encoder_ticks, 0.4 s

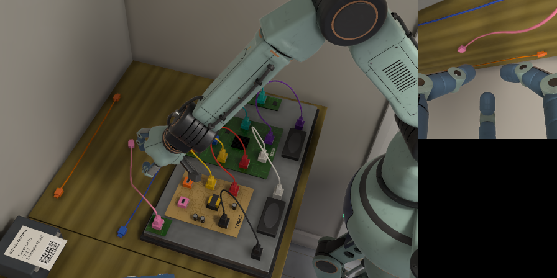R joints -24 28 111 -70 29 47, 551 128 987, 53 -23 -82, 71 65 28, 31, tips 0 -23 146, 21 12 146, -20 12 147. Torso joints 306. Base. Camera 196 781 1907, 20 -61 -76, -95 -32 0
1780,2364,3306,1249,2374,2578,31,0,-23,146,21,12,146,-20,12,147,306,0,0,2048

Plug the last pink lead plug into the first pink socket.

1823,2427,3178,1325,2471,2181,31,0,-23,146,20,12,146,-21,12,147,306,0,0,2048
